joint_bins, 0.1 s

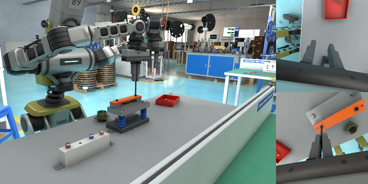R joints 110 -8 -87 57 -73 100 -98, 452 90 989, 0 0 -100, -27 -96 0, 5. L joints 133 64 -106 105 -66 107 -48, 375 310 1021, 0 0 -100, 100 -1 0, 30. Torso joints 286. Base. Camera 1032 -566 1143, -63 74 -24, 75 66 2

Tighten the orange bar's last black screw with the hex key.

129 128 126 128 130 126 167 0 128 128 128 128 128 128 128 69 128 128 128 128
